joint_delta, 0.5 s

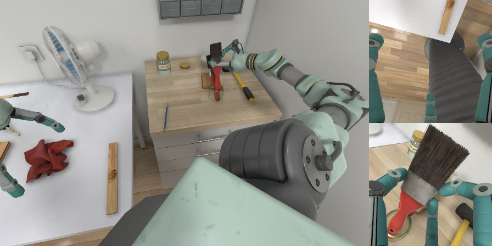R joints 132 119 -128 77 -61 33 -153, 367 -771 188, 93 -17 -34, -21 -97 -11, 41, tips 0 -47 151, 14 13 133, -15 12 133. L joints 104 8 -86 92 -116 117 -44, 451 -41 306, 0 0 -100, 0 -100 0, 142, tips 0 82 147, 71 -41 147, -71 -41 147. Torso joints 467. Camera 69 -68 629, 37 -54 -76, -82 -57 0

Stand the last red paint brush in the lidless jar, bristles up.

R567546450482510509421485t500513498i501496500m500496500 L500499500499500500500500
